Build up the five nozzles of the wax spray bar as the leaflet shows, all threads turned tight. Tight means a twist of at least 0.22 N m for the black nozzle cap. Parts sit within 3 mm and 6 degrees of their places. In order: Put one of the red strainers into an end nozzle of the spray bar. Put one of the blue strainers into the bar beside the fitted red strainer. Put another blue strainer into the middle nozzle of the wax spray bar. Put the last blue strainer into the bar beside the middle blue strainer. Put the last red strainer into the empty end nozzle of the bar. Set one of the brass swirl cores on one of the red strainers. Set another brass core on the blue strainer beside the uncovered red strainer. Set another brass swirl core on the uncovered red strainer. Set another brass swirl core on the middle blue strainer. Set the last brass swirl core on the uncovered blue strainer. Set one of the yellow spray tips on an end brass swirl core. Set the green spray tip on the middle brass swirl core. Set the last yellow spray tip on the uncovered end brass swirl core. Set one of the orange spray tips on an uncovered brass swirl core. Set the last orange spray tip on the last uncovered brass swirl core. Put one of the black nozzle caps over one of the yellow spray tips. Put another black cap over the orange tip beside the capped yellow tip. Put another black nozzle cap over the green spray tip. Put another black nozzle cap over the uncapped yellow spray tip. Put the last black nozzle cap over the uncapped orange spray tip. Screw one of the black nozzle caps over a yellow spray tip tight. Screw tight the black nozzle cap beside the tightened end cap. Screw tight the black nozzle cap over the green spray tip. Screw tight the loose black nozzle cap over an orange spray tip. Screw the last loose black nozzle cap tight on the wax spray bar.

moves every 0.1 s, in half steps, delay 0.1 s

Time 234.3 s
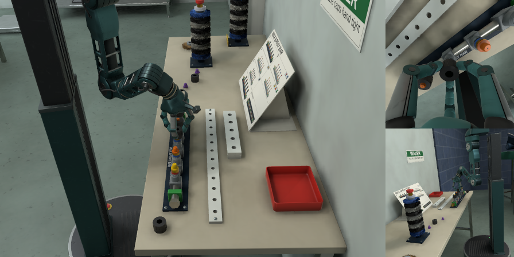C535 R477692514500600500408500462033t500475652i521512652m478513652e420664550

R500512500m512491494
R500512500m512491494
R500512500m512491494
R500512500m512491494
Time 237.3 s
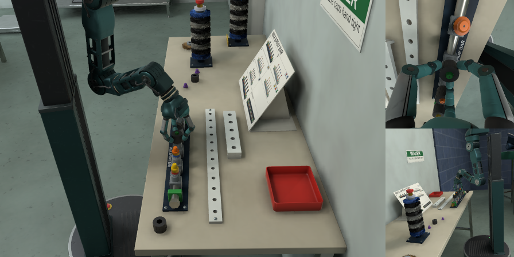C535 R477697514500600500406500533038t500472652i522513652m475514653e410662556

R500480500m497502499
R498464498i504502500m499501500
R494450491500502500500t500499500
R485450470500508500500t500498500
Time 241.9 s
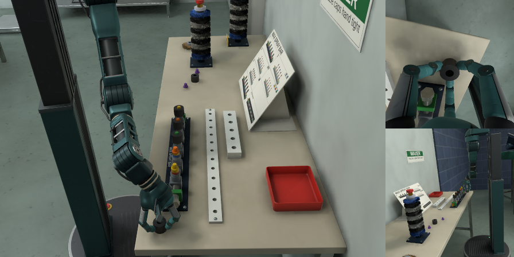C535 R465717433500600500406500535033t500475652i522513652m480512652e434652503

R501442516500494500500
R503418532500490500500
R507406556500484500500
R513408579500480500500
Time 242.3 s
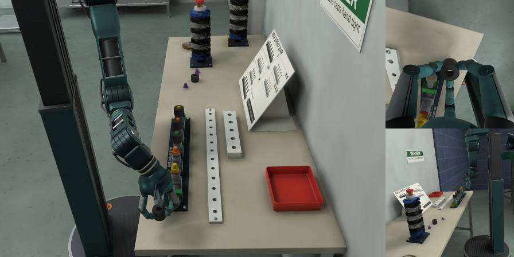C535 R465704437500600499405500530033t500475652i522513652m480512652e433653506

R520416596500474500500
R527424601502470500500
R531438598502468500500
R534450590502468502500
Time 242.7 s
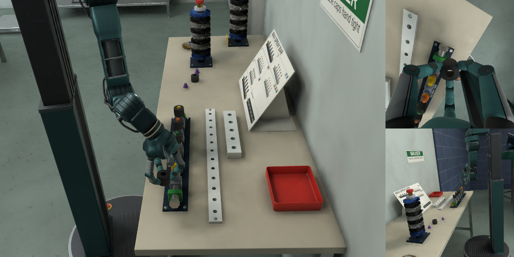C535 R470687456500600499401501512033t500475652i522513652m480512652e433657515

R531470576502472502500
R527490560502476500500
R517520538502484500500
R507540517
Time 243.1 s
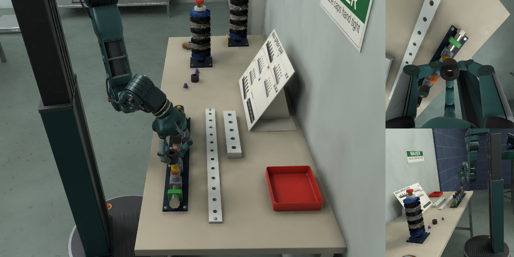C535 R475682471500600499400500493033t500475652i522513652m480512652e435659521

R503542504502498500500
R502528500
R500514500
hold
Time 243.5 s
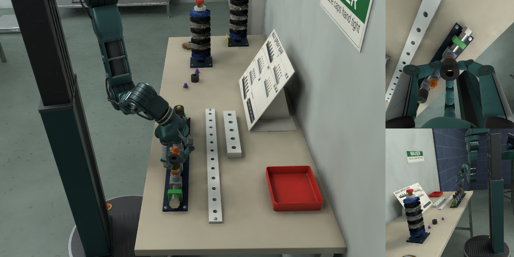C535 R476689472500600500400500491033t500475652i522513652m480512652e434660524

hold
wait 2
R500502498
R500508498
R500510500
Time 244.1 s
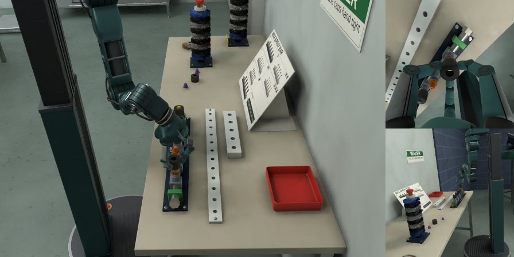C535 R476690472500600500400500491033t500475652i522513652m480512652e434661525

R500512500
R500512500
R500512500
R500512500
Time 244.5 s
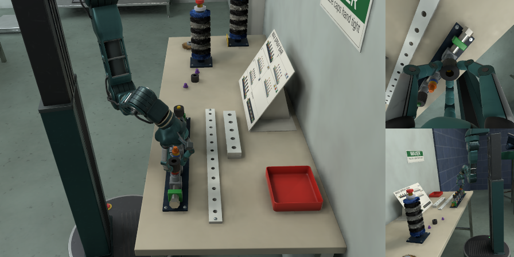C535 R476692471500600500400500492033t500475652i522513652m480512652e433661526

R500512500
R500512502
R500512502
R500512500
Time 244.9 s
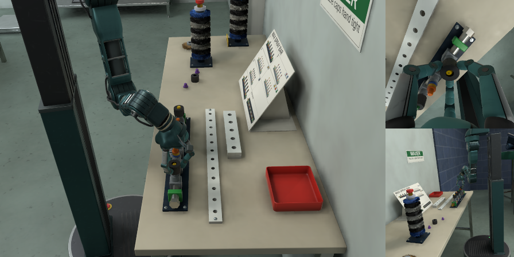C535 R476695471500600500400500492033t500475652i522513652m480512652e433661526

R500510500
R500506500
hold
hold
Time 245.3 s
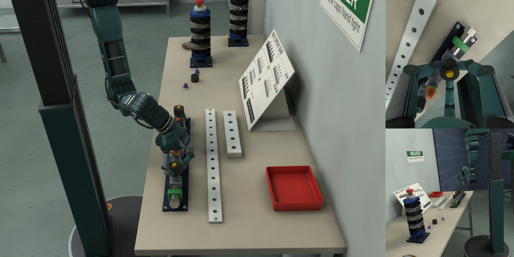C535 R476697472500600500400500491032t500475652i522512652m479512652e433661527

R502502498500516500500
R502502498500534500500
R500502498500556500500
R500502498500574500500
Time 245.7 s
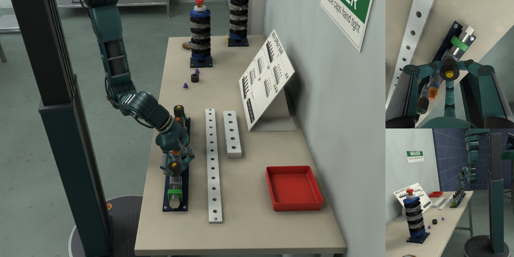C535 R476697472500600500400500502032t500475652i521512652m479512652e432662529

R500502498500584500500
R500502498500582500500
R502502498500566498500
R502500498498548498500
